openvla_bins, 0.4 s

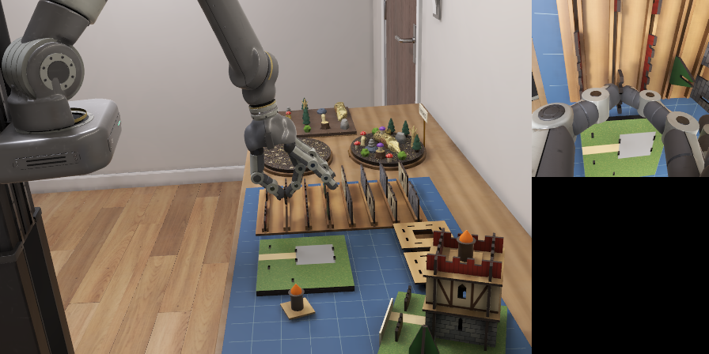R 41 27 1350, 24 90 36, 97 -21 -11, 0, tips 0 -11 175, 30 107 170, 0 9 177, -30 108 170. Base. Camera 624, -8 -93 -37

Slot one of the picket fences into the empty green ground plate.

119 139 83 129 132 116 0 128 128 128 128 122 132 128 128 128 128 122 131 128 128 128
